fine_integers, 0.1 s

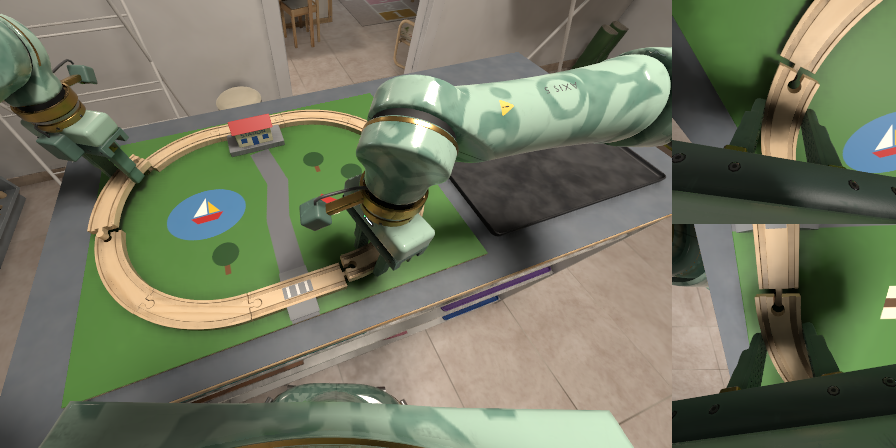R 364 -49 867, -5 4 -100, 85 53 -2, 40. L 522 396 866, 4 0 -100, -20 -98 -1, 40. Base. Camera 199 1 1217, 53 1 -85, 1 -100 0
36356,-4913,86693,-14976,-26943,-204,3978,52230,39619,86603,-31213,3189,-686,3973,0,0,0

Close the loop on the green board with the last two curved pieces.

36308,-4803,86445,-14977,-26951,-202,2998,52283,39731,86439,-31214,3189,-679,2986,5,4,-2
